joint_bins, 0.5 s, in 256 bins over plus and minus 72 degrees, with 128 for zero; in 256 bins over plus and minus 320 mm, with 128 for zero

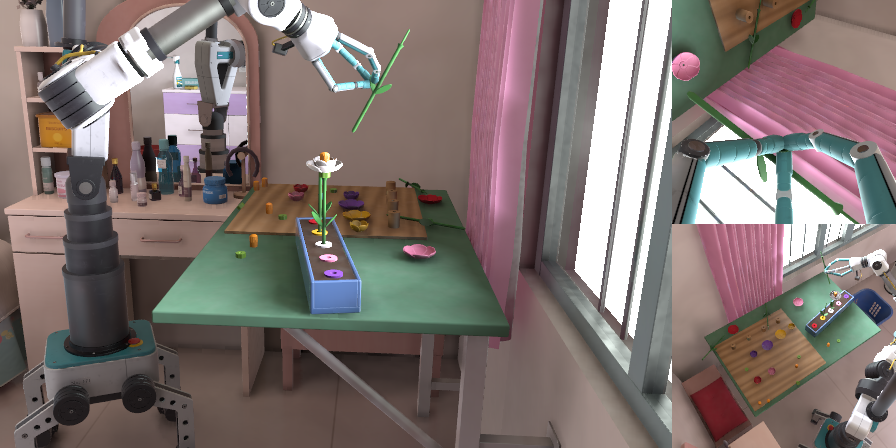R joints 118 101 -79 94 115 -69 -20, 541 -637 1171, 81 32 -50, 50 7 86, 0, tips 0 -5 198, 4 2 199, -6 3 199. Torso joints 277. Base. Camera 22 -1792 1253, 35 89 -28, 93 -36 2

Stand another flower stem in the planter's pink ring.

158 148 92 106 157 127 61 25 128 128 128 128 128 128 128 128 128 128 128 128 128
